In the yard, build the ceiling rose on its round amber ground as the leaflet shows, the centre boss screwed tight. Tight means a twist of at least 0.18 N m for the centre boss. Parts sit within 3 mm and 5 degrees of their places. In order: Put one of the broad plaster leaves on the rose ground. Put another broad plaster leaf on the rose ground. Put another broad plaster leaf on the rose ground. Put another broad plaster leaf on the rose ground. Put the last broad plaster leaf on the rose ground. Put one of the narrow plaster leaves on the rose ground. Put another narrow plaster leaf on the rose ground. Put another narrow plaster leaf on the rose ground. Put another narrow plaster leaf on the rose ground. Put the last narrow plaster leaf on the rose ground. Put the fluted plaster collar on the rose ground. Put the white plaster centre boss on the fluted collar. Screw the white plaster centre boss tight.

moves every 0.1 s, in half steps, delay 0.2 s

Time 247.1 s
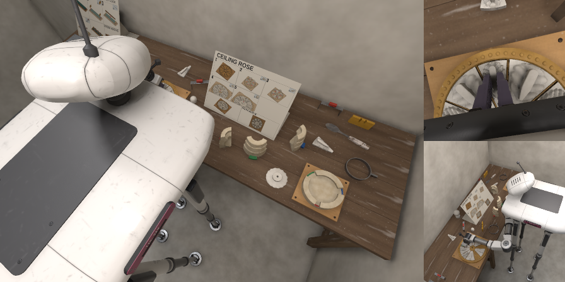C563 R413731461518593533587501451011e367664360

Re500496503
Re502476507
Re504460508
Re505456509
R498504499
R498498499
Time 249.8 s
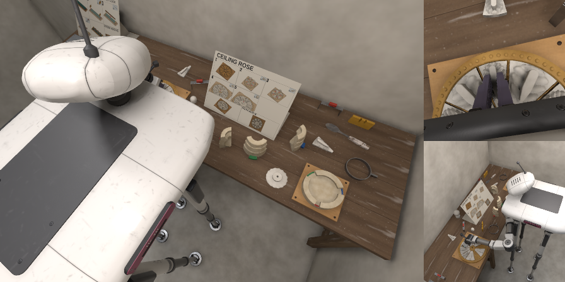C563 R413730461522588542587501451011e366660355

R499502502500500500500
hold
hold
R500502500
R500500500
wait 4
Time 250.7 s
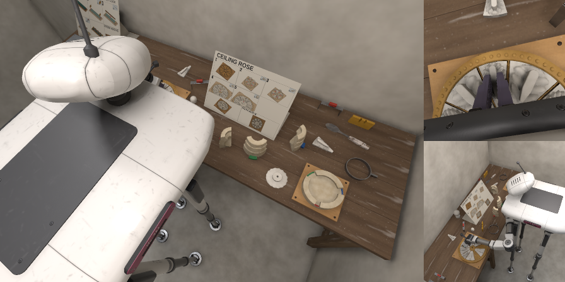C563 R413730461523588542587501451011e366660355

R500500500500500500517
hold
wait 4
R500488500
R500468500498500499500
R505446507500502497500
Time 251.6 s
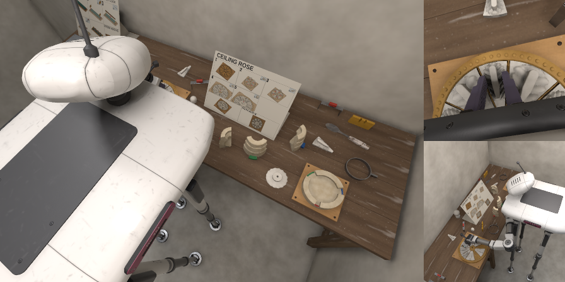C563 R413730461523588542587501451028e366659355

R517434521504504495500
R536446541511508493506
R554474564515510491500
R564498577516512490500
R569504580516512490500
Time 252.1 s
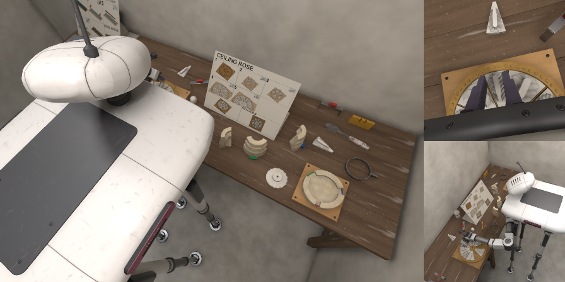C563 R418717467528585545585500448028e368658360

R567512576516510490500
R564528571513510490500
R551542558511508493500
R533546542507504495500
R518536522
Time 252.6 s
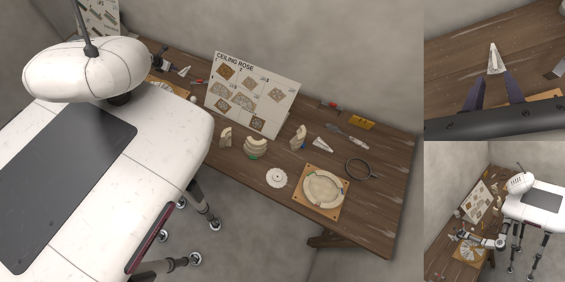C563 R436722488540576552579499439034e373669377

R507520508503500500500
hold
hold
hold
R507514511
